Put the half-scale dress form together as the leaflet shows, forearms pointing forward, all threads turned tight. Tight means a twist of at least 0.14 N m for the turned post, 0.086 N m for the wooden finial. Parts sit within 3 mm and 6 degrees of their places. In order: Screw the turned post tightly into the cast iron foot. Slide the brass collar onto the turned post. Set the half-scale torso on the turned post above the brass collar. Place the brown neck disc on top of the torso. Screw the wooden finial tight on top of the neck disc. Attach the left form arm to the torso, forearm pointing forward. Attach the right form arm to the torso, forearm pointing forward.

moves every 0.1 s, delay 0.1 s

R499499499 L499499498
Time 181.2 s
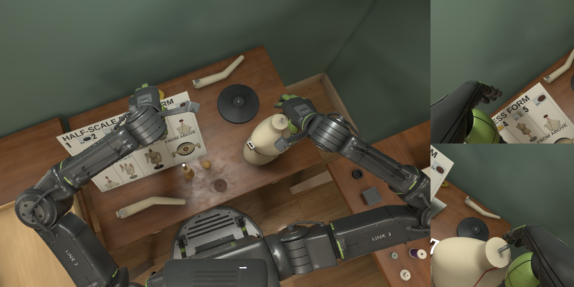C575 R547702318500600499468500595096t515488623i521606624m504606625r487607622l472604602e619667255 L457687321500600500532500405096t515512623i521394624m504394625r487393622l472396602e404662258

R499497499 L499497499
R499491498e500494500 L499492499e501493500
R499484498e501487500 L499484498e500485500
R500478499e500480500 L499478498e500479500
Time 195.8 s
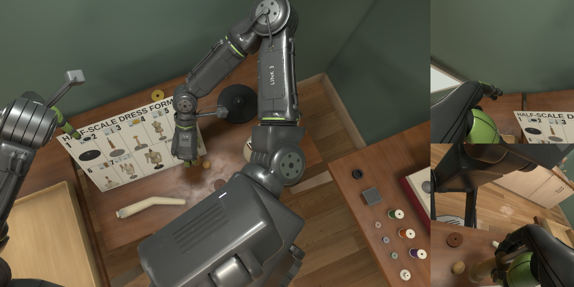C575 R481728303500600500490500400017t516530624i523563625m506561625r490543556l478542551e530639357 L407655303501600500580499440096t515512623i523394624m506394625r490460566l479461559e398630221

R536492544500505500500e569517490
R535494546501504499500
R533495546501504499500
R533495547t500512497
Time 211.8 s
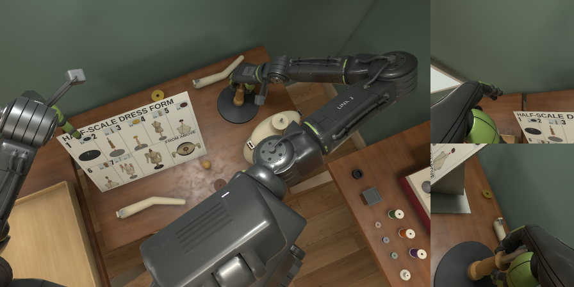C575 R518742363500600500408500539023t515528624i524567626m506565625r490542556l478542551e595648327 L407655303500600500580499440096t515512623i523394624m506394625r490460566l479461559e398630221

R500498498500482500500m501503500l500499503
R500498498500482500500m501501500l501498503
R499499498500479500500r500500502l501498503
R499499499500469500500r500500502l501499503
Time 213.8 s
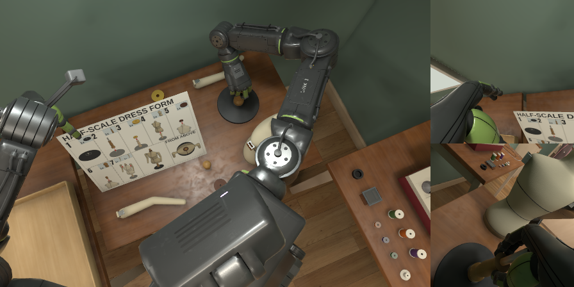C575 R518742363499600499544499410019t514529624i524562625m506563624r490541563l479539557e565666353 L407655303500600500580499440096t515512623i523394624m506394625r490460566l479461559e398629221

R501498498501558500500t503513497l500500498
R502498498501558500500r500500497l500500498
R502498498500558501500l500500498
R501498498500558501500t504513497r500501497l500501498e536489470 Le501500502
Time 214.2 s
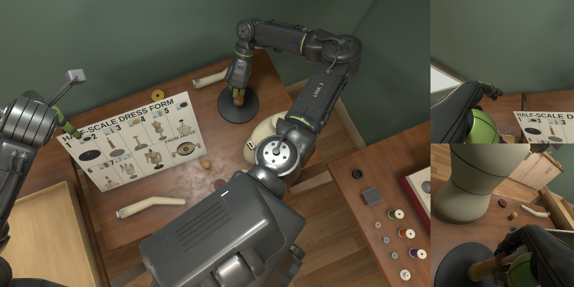C575 R518742363500600500462500408018t514530624i524562625m506563624r490541560l479540554e577663346 L407655303500600500580499440096t515512623i523394624m506394625r490460566l479461559e398629221

R501498498501558500500
R501498498501554501500
R501498498501549501500t504512496i498493497m500495498r500501498l500501499
R501498498501543500500
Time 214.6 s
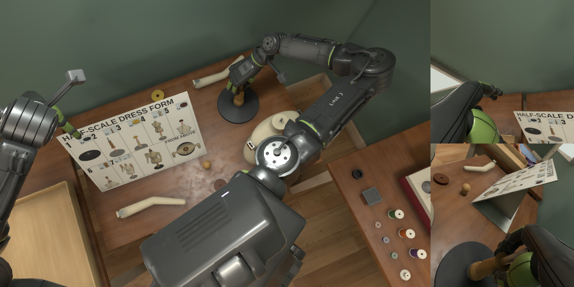C575 R518742363500600501406500466018t514530624i524563625m506563624r490541558l479540552e591658333 L408655303500600500580499440096t515512623i523394624m506394625r490460566l479461559e398629221

R501498498500532500500
R500498498500522501500
R500498498501517501500
R501497499501516500500e499487499
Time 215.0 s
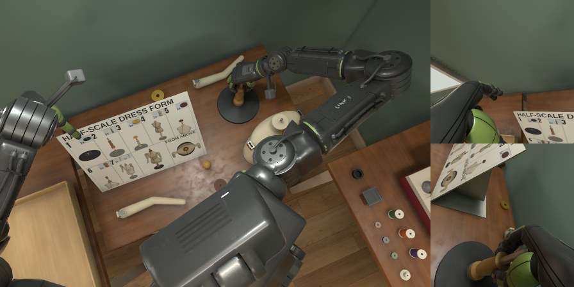C575 R518742363500600500401500516018t515531624i523564625m506563624r490542556l478541551e595651328 L407655303500600500580499440096t515512623i523394624m506394625r490460566l479461559e398630221

R501497498501516500500t503509498i499492499m500496499r499501499l500501499
R500497498501516500500t503510498i499491498m500495498e502496497
R500498498500517500500t502507498i499493498m500496498
R500498498500521500500t500502499i499498499m500499499r501500500l500499501
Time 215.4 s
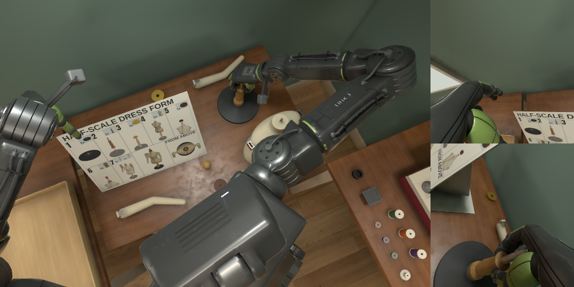C575 R518742363501600501408500539018t516531624i524564626m506563625r490543556l478542551e594647328 L407655303500600500580499440096t515512623i523394624m506394625r490460566l479461559e398629221

R500498498500523500500t500499500i500502500m500501500r501499501
R500498498501517501500t500497500i500504500m500503500
R500498499m500503500
hold
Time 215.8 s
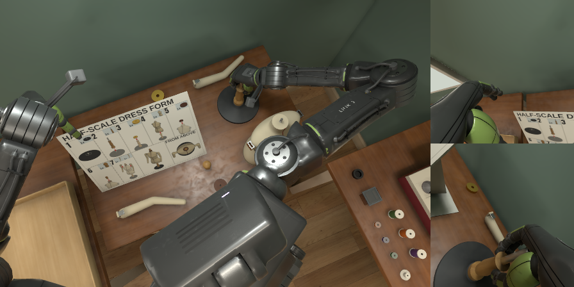C575 R518742363500600501422500563023t515528624i524566625m506565625r491542556l478541551e598654324 L408655303500600500580499440096t515512623i523394624m506394625r490460566l479461559e398629221

Rt500499500r500500501l501500501
Rt500498500m500501500r500499502l500500503
R500499498500491500500i500501500m500502501r500499506l500500503
R501499498500481499500t500498501r499499504l500499503
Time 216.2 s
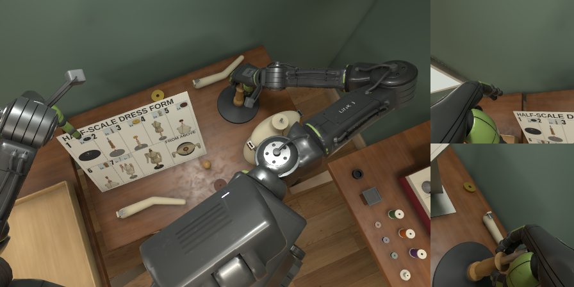C575 R518742363500600501423500564026t515527624i524568625m506567624r491542558l478541553e598654324 L407655303500600500580499440096t515512623i523394624m506394625r490460566l479461559e398629221

R500499498500478499500l500500503e487477513
R499499499500481500500r500500502l501498504e489482511
R500499500500484501500
R500498500500486500500r500500502l501499502
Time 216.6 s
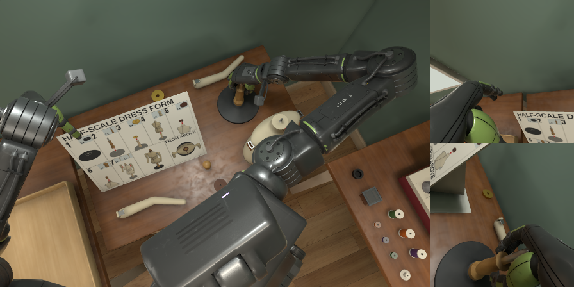C575 R518742363501600501408500540029t515525625i524569625m506569625r490541562l478540557e594646328 L407655303500600500580499440096t515512623i523394624m506394625r490460566l479461559e398630221

R500499498500485500500r500500502
R500499497500485500500r500500502l500500501
R500498498500485500500r500500502
R500499498500482500500
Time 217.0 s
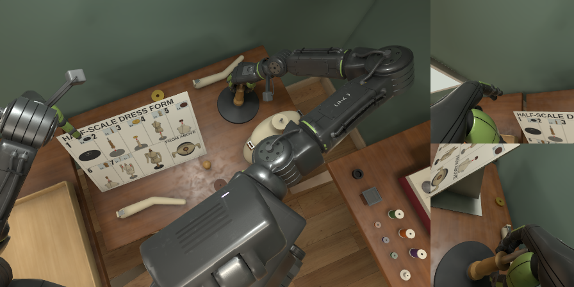C575 R518742363500600501402500519030t515525625i524569625m506569625r490541565l479539559e594649329 L407655303500600500580499440096t515512623i523394624m506394625r490460566l479461559e398629221

R499499498500471500500
R499499498500459500500
R500499499500451500500
R500499499500446500500
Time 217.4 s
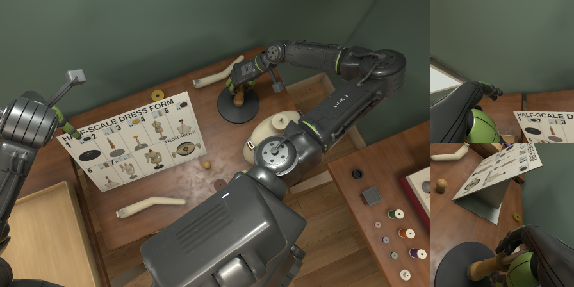C575 R518742363500600501403500476030t515525625i524569625m506569625r490541566l478539560e592656332 L407655303500600500580499440096t515512623i523394624m506394625r490460566l479461559e398629221

R500498499500444500500
R500499498500443499500
R500499498500443499500
R500499498500443499500t500502500i500499500m500499500
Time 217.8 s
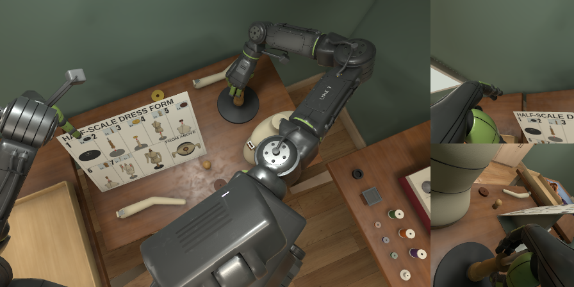C575 R518742363498600500452499412030t515525625i524569625m506569625r490541566l478539560e580662344 L407655303500600500580499440096t515512623i523394624m506394625r490460566l479461559e398630221

R501500499500442499500t500506500i500495500m500495500
R501500499501443499500t500506500
R501499499501451499500t500501500i500495500m500495500e478503511
R500499498501462499500t499502499i500499500m500499500
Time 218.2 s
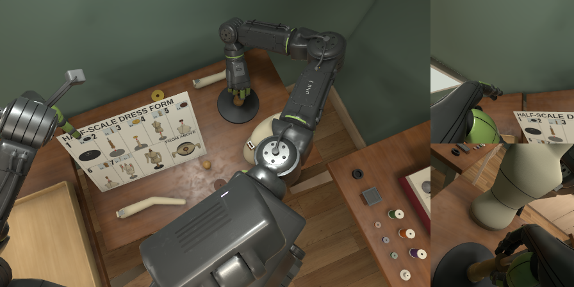C575 R518742363498600498535499406023t516528625i524565625m506565625r490541566l478539560e566667352 L407655303500600500580499440096t515512623i523394624m506394625r490460566l479461559e398629221

R500499498501484499500t500507498i500499499m500498499r500500499l501500499
R501499498501509499500t500513497i499496499m500496498r500500497l501500497
R502499499500531499500t501516496i499494498m500495498
R502499499500548500500i499494498m500495498r500500497l501500497
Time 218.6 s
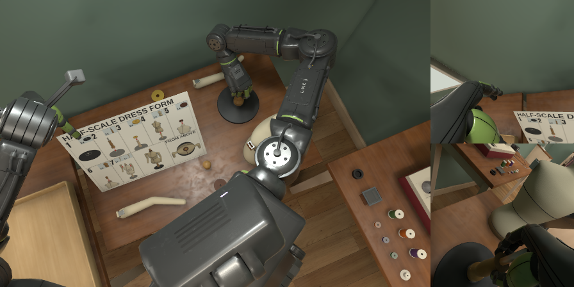C575 R518742363499600499558500418020t515529625i524564625m506563625r490541565l479539558e563667353 L407655303500600500580499440096t515512623i523394624m506394625r490460566l479461559e398629221

R502499498501556500500t503515496i499493498m500494498r500500497l501500497
R502499498501557500500t504515496r500500497
R502499498500558500500r500500497l500500498
R502499498500558500500t505515496r500500497l500500498
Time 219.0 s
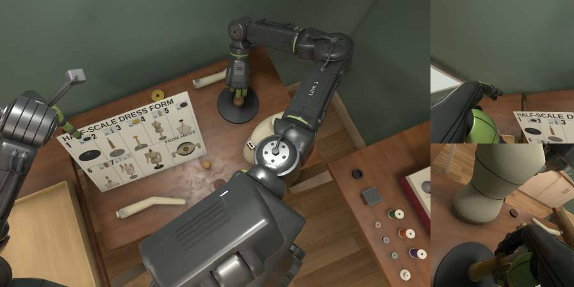C575 R518742363499600500485500401018t513530624i524563625m506562625r490540561l480539555e573665348 L407655303500600500580499440096t515512623i523394624m506394625r490460566l479461559e398629221

R502499498501558500500
R502499498501558500500e533484470
R502498498500556501500t505515496r499501498l500501499
R502498498501551501500
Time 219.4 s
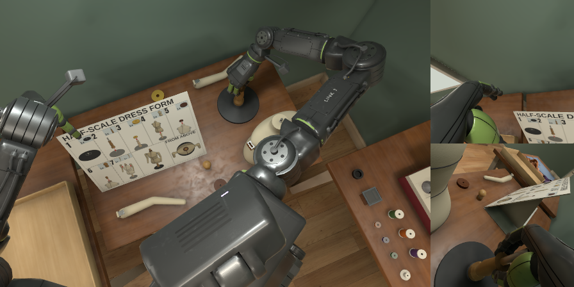C575 R518742363500600501415500447018t514530624i524563625m506562625r491540558l479539553e588658337 L407655303500600500580499440096t515512623i523394624m506394625r490460566l479461559e398629221

R502499498501545500500
R501498498500532500500t505514496r500501499l500501499
R500498498500519501500
R500498498501513501500
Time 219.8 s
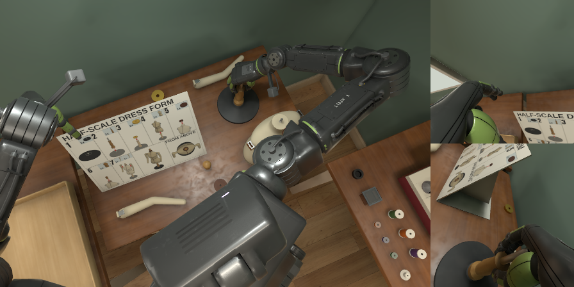C575 R518742363500600501400500507018t515531624i524564625m506563625r490541557l479540552e594651330 L407655303500600500580499440096t515512623i523394624m506394625r490460566l479461559e398630221

R501498498501513500500i498492498r500502499l500501500
R500498498500513500500e496489502
R500498498500512500500
R500498497500512500500e496489502
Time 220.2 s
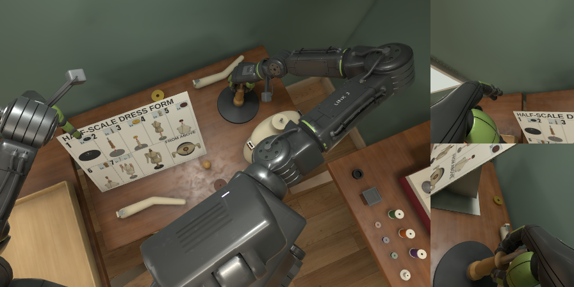C575 R518742363500600501404500527018t516531624i524564625m506563625r490543556l478542551e593646330 L407655303500600500580499440096t515512623i523394624m506394625r490460566l479461559e398629221

R500498497500512500500
R500498497500513500500
R500498497500516500500
R500498497501520500500
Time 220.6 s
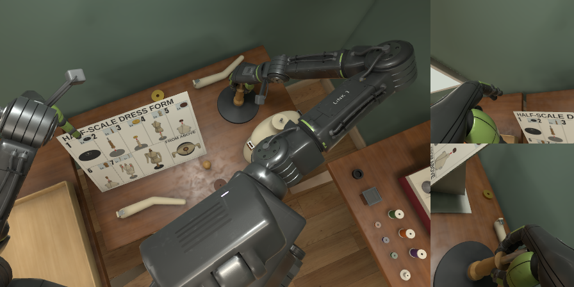C575 R518742363500600500410500544018t516531624i524564625m506563625r490543556l478542551e593645329 L407655303500600499580499440096t515512623i523394624m506394625r490460566l479461559e398629221

R500498498501515500500t502508498i499495499m500496499
R500498498500499500500t500501500i500499500m500499500
R500499498500484500500t500498500i500502500m500502500
R499499498500481500500t500496500i500503500m500504500e487479512
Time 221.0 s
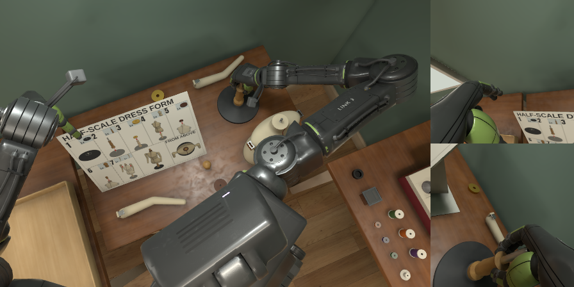C575 R518742363500600501418500557019t516530625i524565626m506563626r490543556l478542551e596650326 L408655303500600500580499440096t515512623i523394624m506394625r490460566l479461559e398629221

R499499498500484500500t499494500i500505500m500505500r500499501l500499501
R500498499500487500500i500504500m500505500r500499502l500500503e489489509
R500499500501488500500i500501500m500502500r500498506l500499504
R500499499501488500500r500499504
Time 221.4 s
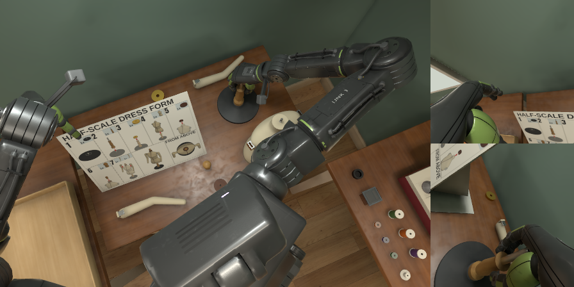C575 R518742363500600500407500536030t516525625i524570626m506569626r490542557l478541552e591642331 L407655303500600500580499440096t515512623i523394624m506394625r490460566l479461559e398630221

R500499498500488500500r500499506l501498505
R500499498500488500500r500499505l501498503
R499499498500487500500l501499503
R500498498500488500500
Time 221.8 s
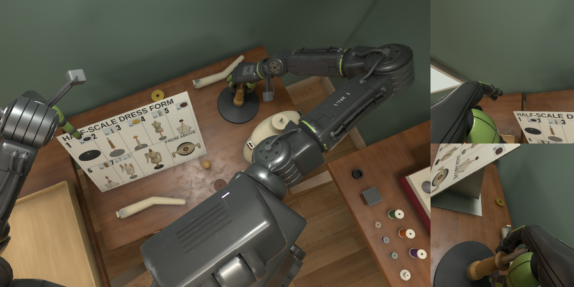C575 R518742363500600501402500519031t516524625i524570626m506569626r490540564l478539558e593648329 L408655303500600500580499440096t515512623i523394624m506394625r490460566l479461559e398630221

R500499498500480500500r500500501
R500499499500464499500l500500501
R500499499500453500500
R500499499499447500500
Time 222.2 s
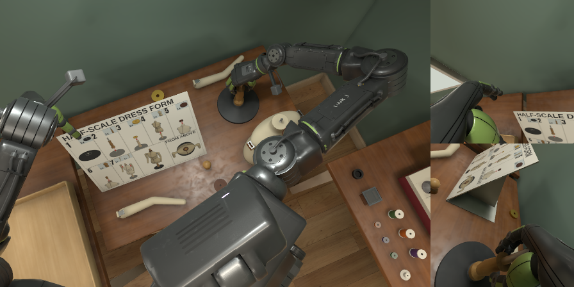C575 R518742363500600501401500484031t516524625i524570626m506569626r490540566l479539559e593654332 L407655303500600500580499440096t515512623i523394624m506394625r490460566l479461559e398630221

R499499499499444500500
R499498498500443500500
R500499498500443499500
R501499498500443499500
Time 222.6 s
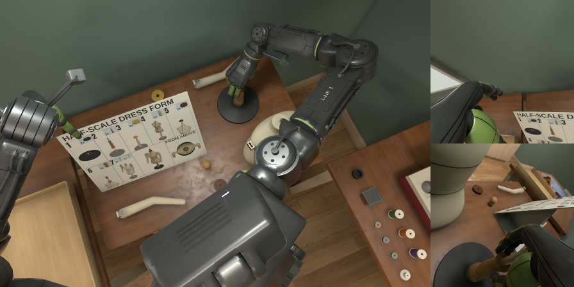C575 R518742363498600500445499417031t516524625i524570626m506569626r490540566l478539560e581662343 L407655304500600500580499440096t515512623i523394624m506394625r490460566l479461559e398630221

R501499498501443499500t499506500i500493500m500494500
R501499499501442499500
R501500499500446499500t500506500i500493500m500494500
R500500499500457499500t500503499i500498499m500499499e481502509
